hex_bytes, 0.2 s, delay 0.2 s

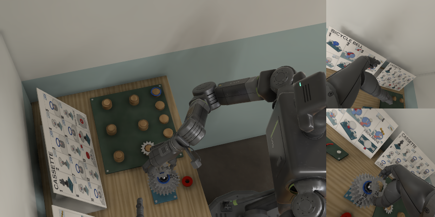R 14 1544 695, -2 100 0, -95 -2 -31, 64, tips 15 7 124, 23 86 125, 6 86 125, -10 41 63, -22 39 57. L -93 1288 443, -35 34 87, 79 -39 47, 96, tips 15 12 123, 21 -106 124, 4 -106 125, -13 -107 122, -28 -104 102. Base. Camera 1703, 1 85 52, 100 -1 0

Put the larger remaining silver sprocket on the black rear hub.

8127F284C8008008007B1800800800800800800800800800800800800800800800801803805800800800000800800800800800800800800800800800800800800800800800800
